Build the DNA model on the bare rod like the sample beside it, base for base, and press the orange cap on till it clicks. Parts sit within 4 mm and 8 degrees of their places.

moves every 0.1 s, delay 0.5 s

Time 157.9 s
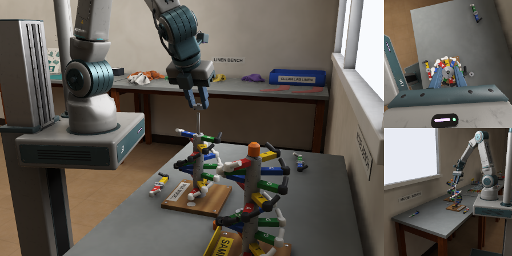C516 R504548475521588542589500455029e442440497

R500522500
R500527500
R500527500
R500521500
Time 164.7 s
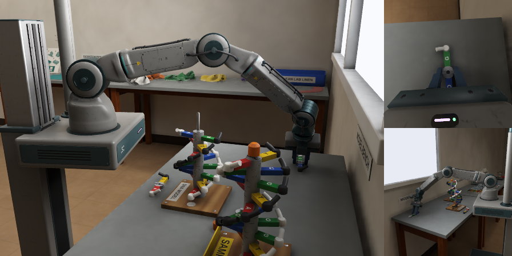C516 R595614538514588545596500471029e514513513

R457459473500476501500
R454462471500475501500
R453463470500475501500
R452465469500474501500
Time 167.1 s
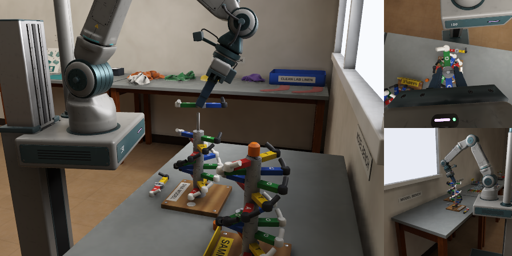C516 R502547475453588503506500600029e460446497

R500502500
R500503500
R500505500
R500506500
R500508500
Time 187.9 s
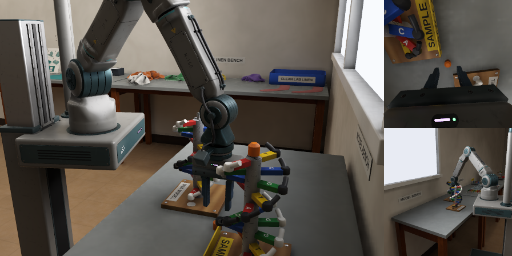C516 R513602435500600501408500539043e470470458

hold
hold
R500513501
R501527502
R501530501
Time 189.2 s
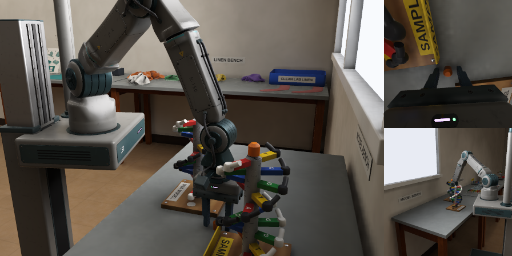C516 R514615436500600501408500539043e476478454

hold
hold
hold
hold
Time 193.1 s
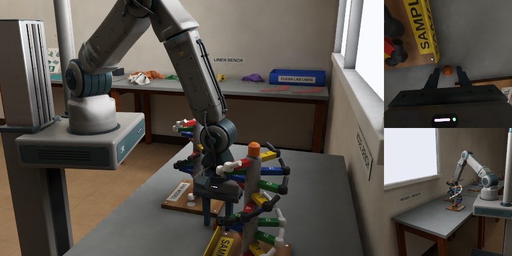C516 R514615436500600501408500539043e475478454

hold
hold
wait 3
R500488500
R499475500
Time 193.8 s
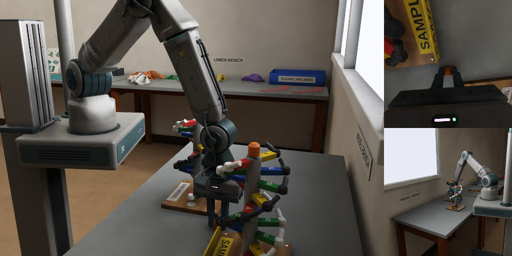C516 R514615436500600501408500539021e475478454

R496461501500499500500
R493451501
R491443502500498500500
R490439502501498500500
R489438504501497500500
R489438505501497500500
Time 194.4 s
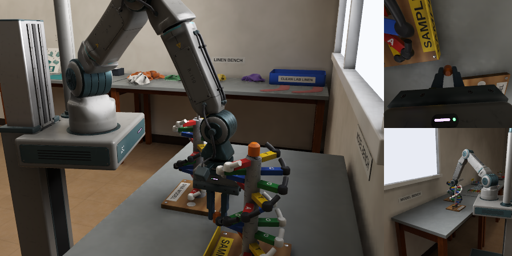C516 R513605436500600501408500538021e471471457

R489439507
R489440510500498501500
R491444516500499501500
R492450524
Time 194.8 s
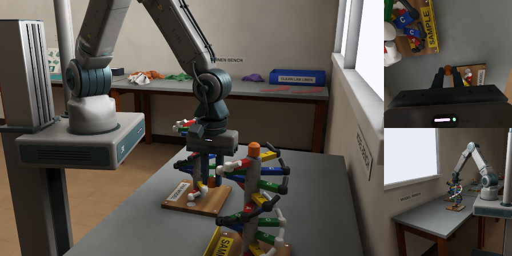C516 R509580437501600501407501535021e456456465

R494463534500502500500
R496477541499503500500
R498492547499503501500
R500503548500503501500
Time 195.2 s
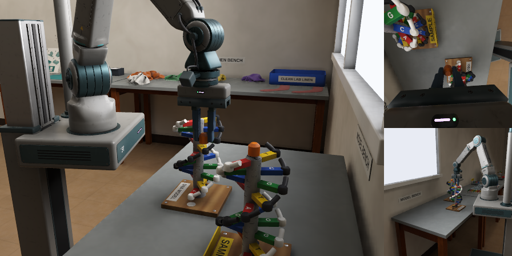C516 R505554442501600501406500533021e443445480

R500509541501502500500
R501510532
R501509521501501500500
R501506513500501500500
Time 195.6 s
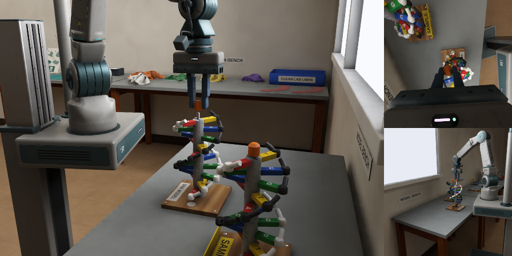C516 R503543458500600500407500536021e436439495

R500503506
hold
R500500500
hold
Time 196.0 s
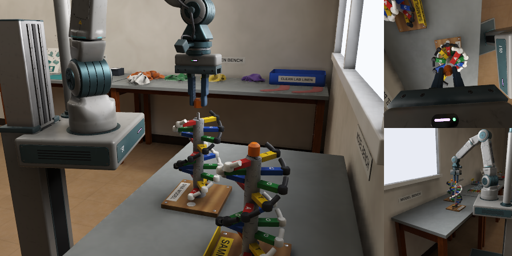C516 R503547473500600500408500538021e435438500

hold
R500502500
R500505500501500500500
R500507501
R500507500
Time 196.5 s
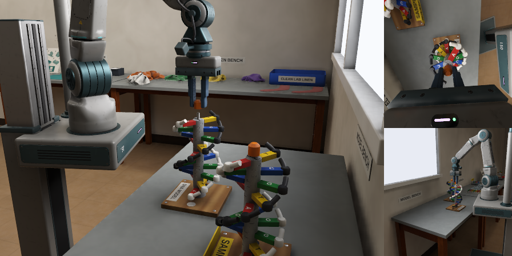C516 R503548474500600500408500539021e435438500

R500506500
R500506500
R500505500
R500504500
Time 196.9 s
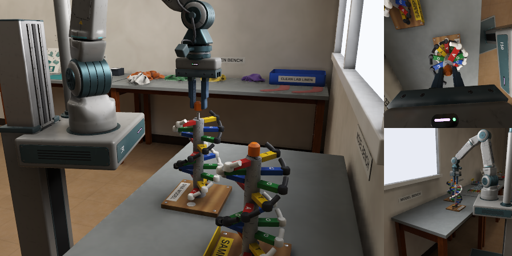C516 R503549474500600501408500539021e436439499

R500503500
hold
hold
hold
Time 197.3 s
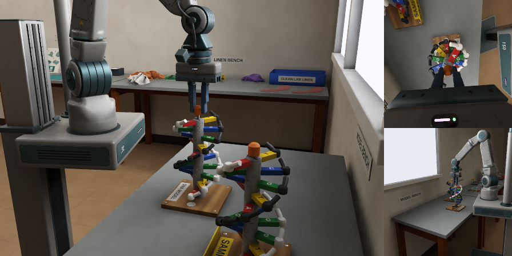C516 R503552474500600501408500539021e437439498

R500501500
R500503500
R500504500
R500505500
R500507500500501500500
R500508500
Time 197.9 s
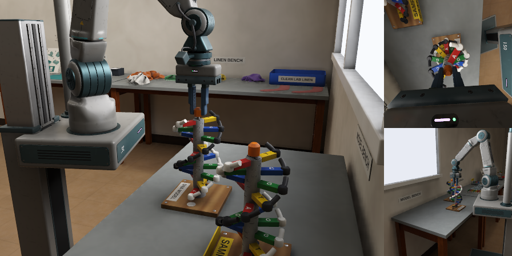C516 R503553474500600501408500539021e438439497

hold
hold
R500510500
R500511500
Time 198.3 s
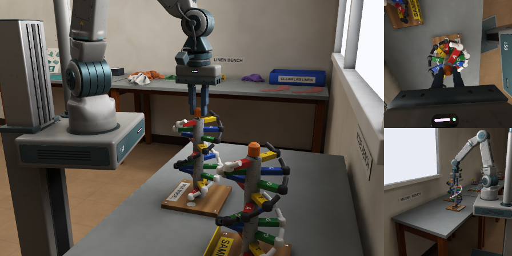C516 R503553474500600501408500539021e438439497

R500511500
hold
hold
R500506500
R500502500
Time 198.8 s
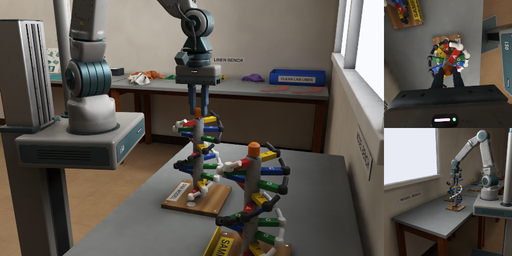C516 R503553475501600500408500539021e438439497

R500500500
R500499500
hold
R500498500
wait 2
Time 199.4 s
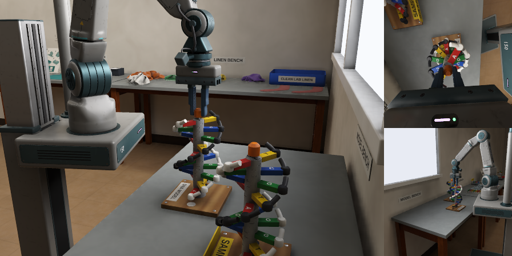C516 R503553475500600501408500539021e438439497

R500500500
hold
hold
hold
R500500500500500500522
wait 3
R500495500
R500482500
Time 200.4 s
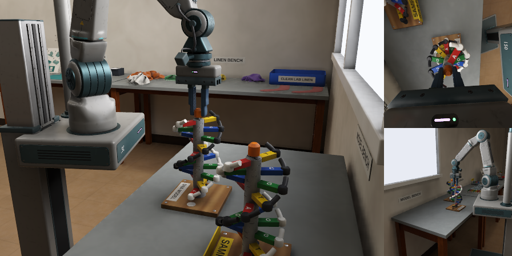C516 R503553475500600501408500539032e438439497

R500469500
R499458500
R499456500
R500464500
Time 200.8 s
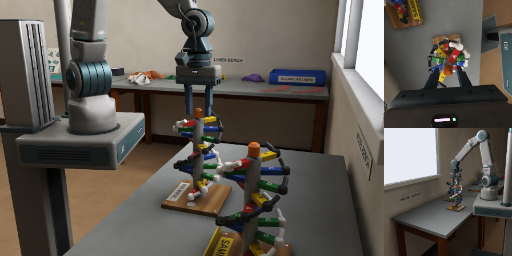C516 R503553475500600501408500539043e438439497

R500477500
R500490500
R500497500
hold
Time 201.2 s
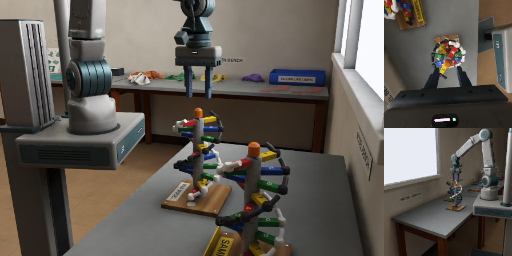C516 R503537475501600501408500539043e431437505

hold
hold
hold
hold
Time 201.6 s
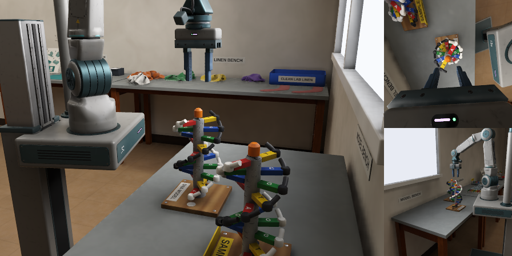C516 R503530475500600501408500539043e429437508

hold
hold
hold
hold
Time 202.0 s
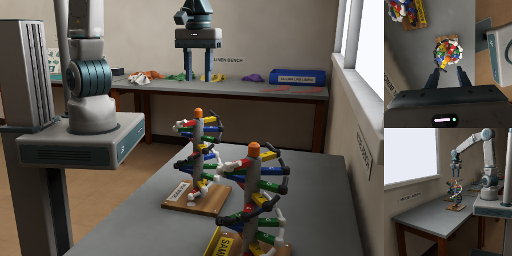C516 R503531475500600501408500539043e429437508

hold
hold
hold
hold
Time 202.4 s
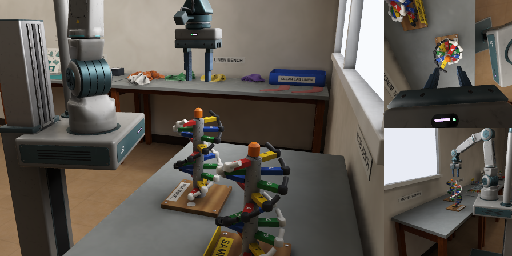C516 R503531475500600501408500539043e429437508

done
